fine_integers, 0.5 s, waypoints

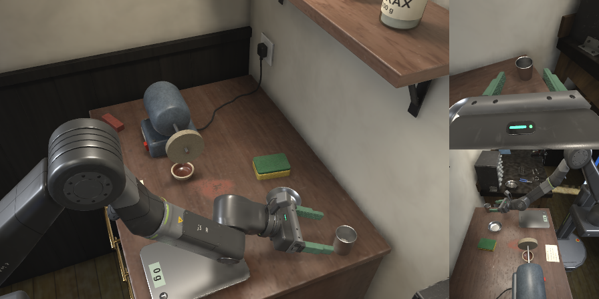R 4 -786 931, -28 -88 -37, -95 31 0, 82. Camera -421 -386 1698, 68 -26 -68, -37 -93 0
378,-78607,93123,12024,-16558,8189,8200

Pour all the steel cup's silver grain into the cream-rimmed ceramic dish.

-964,-82685,89297,12071,-16527,8102,8200
